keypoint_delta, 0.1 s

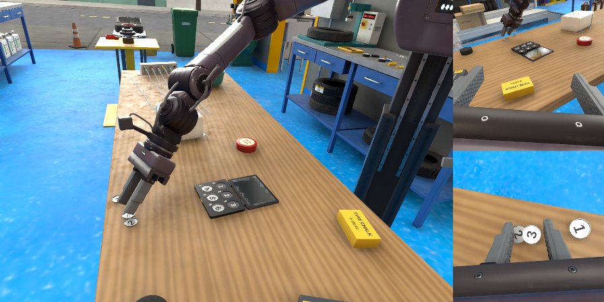R -176 393 452, -44 77 -47, -58 16 80, 36. L 478 268 450, -97 13 21, 23 21 95, 110. Camera 1228, 4 49 87, 100 -7 0

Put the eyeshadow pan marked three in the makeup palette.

R499501499499501501499501501 L500500500501500500501500500
